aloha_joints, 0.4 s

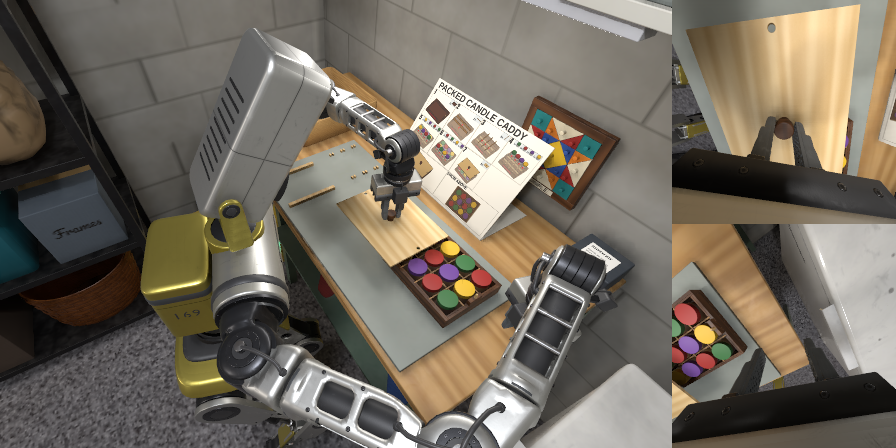R joints 105 44 -89 82 -81 102 39, 501 -254 184, 0 0 -100, 0 -100 0, 54. L joints 104 42 -94 110 -78 92 -24, 404 146 127, -1 0 -100, 100 -3 -1, 25. Torso joints 357. Base. Camera 117 -467 818, 15 65 -74, 97 -23 -1
[1.810, 0.725, -1.642, 1.917, -1.370, 1.600, -0.411, 0.23, 1.827, 0.770, -1.558, 1.430, -1.413, 1.787, 0.677, 0.49, 0.357, 0.000, 0.000, 0.000]

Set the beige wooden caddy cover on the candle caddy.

[1.789, 0.350, -1.655, 1.504, -1.370, 1.576, -0.454, 0.00, 1.828, 0.770, -1.558, 1.429, -1.411, 1.788, 0.676, 0.49, 0.356, 0.000, 0.000, 0.000]
